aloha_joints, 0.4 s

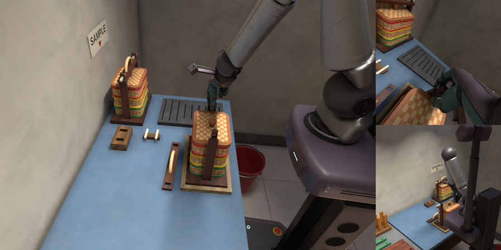R joints -12 33 -38 129 -53 14 115, 372 -208 209, 0 5 -100, 13 -99 -5, 23, tips 15 27 124, 23 66 125, 6 66 125, -10 40 65, -22 40 57. Torso joints 813. Base. Camera 398 548 717, 6 -77 -63, -99 -13 6
[-0.216, 0.573, -0.658, 2.248, -0.917, 0.240, 2.006, 0.24, 0.015, 0.027, 0.124, 0.023, 0.066, 0.125, 0.006, 0.066, 0.125, -0.010, 0.040, 0.065, -0.022, 0.040, 0.057, 0.813, 0.000, 0.000, 0.000]

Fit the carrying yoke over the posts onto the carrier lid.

[-0.166, 0.400, -0.596, 2.243, -0.860, 0.392, 1.860, 0.30, 0.015, 0.025, 0.124, 0.023, 0.069, 0.125, 0.007, 0.069, 0.125, -0.010, 0.040, 0.066, -0.021, 0.040, 0.059, 0.814, 0.000, 0.000, 0.000]
